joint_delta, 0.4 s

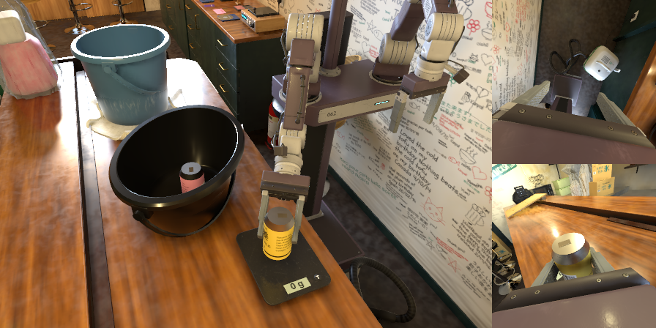R joints 33 44 110 1 -40 0, 565 -513 1098, 76 -50 -42, -55 -84 0, 65. L joints -32 26 79 0 75 32, 406 -32 1186, 0 0 -100, 0 -100 0, 110. Torso joints 772. Camera 1029 -774 1734, -72 29 -63, 37 93 0

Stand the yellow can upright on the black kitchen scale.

R495505523498472502490 L500498503500498500500
